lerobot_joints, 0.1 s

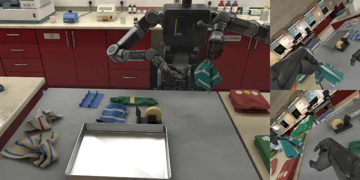R joints 26 49 -44 129 20 -38 117, 443 -60 944, 21 92 -34, 96 -26 -11, 20, tips 16 22 124, 16 71 125, 6 43 73, -10 40 65, -22 39 59. L joints 88 39 -70 123 46 -78 62, 493 60 1077, 32 -11 -94, -88 32 -34, 0, tips 15 -39 126, 21 -52 126, 4 -51 126, -13 -47 122, -28 -49 109. Torso joints 276. Base. Camera 1579 -262 1520, -86 -4 -51, -5 100 0
{"right_j1.pos": 26.1, "right_j2.pos": 48.6, "right_j3.pos": -44.2, "right_j4.pos": 128.7, "right_j5.pos": 19.6, "right_j6.pos": -38.4, "right_j7.pos": 116.7, "right_grip.pos": 21, "right_thumb_x.pos": 15.6, "right_thumb_y.pos": 22.0, "right_thumb_z.pos": 124.1, "right_index_x.pos": 15.7, "right_index_y.pos": 71.4, "right_index_z.pos": 124.8, "right_middle_x.pos": 5.9, "right_middle_y.pos": 43.4, "right_middle_z.pos": 72.8, "right_ring_x.pos": -9.8, "right_ring_y.pos": 39.9, "right_ring_z.pos": 65.1, "right_little_x.pos": -21.7, "right_little_y.pos": 39.1, "right_little_z.pos": 58.8, "left_j1.pos": 88.5, "left_j2.pos": 39.4, "left_j3.pos": -70.5, "left_j4.pos": 122.7, "left_j5.pos": 45.9, "left_j6.pos": -78.0, "left_j7.pos": 61.8, "left_grip.pos": 0, "left_thumb_x.pos": 14.6, "left_thumb_y.pos": -38.7, "left_thumb_z.pos": 125.5, "left_index_x.pos": 20.8, "left_index_y.pos": -51.9, "left_index_z.pos": 126.1, "left_middle_x.pos": 4.4, "left_middle_y.pos": -50.6, "left_middle_z.pos": 126.0, "left_ring_x.pos": -12.7, "left_ring_y.pos": -46.6, "left_ring_z.pos": 121.9, "left_little_x.pos": -28.1, "left_little_y.pos": -49.0, "left_little_z.pos": 108.8, "t1.pos": 276.3, "forward.pos": 0.0, "left.pos": 0.0, "turn_left.pos": 0.0}

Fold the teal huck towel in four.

{"right_j1.pos": 17.1, "right_j2.pos": 39.5, "right_j3.pos": -40.6, "right_j4.pos": 129.2, "right_j5.pos": 1.0, "right_j6.pos": -40.0, "right_j7.pos": 121.5, "right_grip.pos": 26, "right_thumb_x.pos": 15.1, "right_thumb_y.pos": 19.2, "right_thumb_z.pos": 124.4, "right_index_x.pos": 15.2, "right_index_y.pos": 74.0, "right_index_z.pos": 125.0, "right_middle_x.pos": 5.9, "right_middle_y.pos": 43.5, "right_middle_z.pos": 74.3, "right_ring_x.pos": -9.9, "right_ring_y.pos": 40.1, "right_ring_z.pos": 66.5, "right_little_x.pos": -21.5, "right_little_y.pos": 39.2, "right_little_z.pos": 59.7, "left_j1.pos": 88.5, "left_j2.pos": 39.4, "left_j3.pos": -70.4, "left_j4.pos": 122.7, "left_j5.pos": 45.9, "left_j6.pos": -78.1, "left_j7.pos": 61.8, "left_grip.pos": 0, "left_thumb_x.pos": 16.4, "left_thumb_y.pos": -57.8, "left_thumb_z.pos": 118.7, "left_index_x.pos": 19.6, "left_index_y.pos": -39.6, "left_index_z.pos": 122.1, "left_middle_x.pos": 4.6, "left_middle_y.pos": -46.4, "left_middle_z.pos": 124.0, "left_ring_x.pos": -12.7, "left_ring_y.pos": -47.4, "left_ring_z.pos": 121.9, "left_little_x.pos": -27.9, "left_little_y.pos": -49.4, "left_little_z.pos": 108.8, "t1.pos": 276.1, "forward.pos": 0.0, "left.pos": 0.0, "turn_left.pos": 0.0}
